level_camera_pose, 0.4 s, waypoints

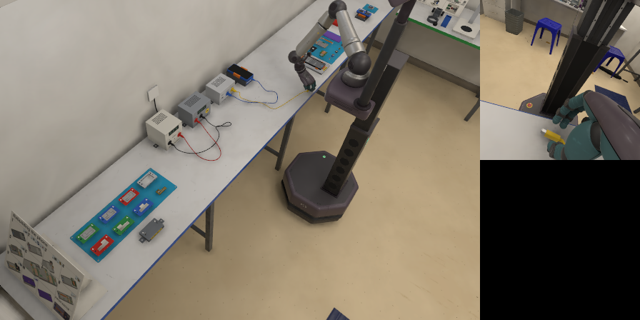R 565 1576 1822, 20 96 19, 67 0 -74, 26, tips 15 26 124, 23 67 125, 6 68 126, -10 40 66, -21 39 60. Base. Camera 1612, 6 79 61, 100 -8 0
R641894705520596519567500426026t500500500i500500500m500500500r500500500l500500500 B500500500

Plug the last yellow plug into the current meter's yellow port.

R641899705520596519567500426026t501500501
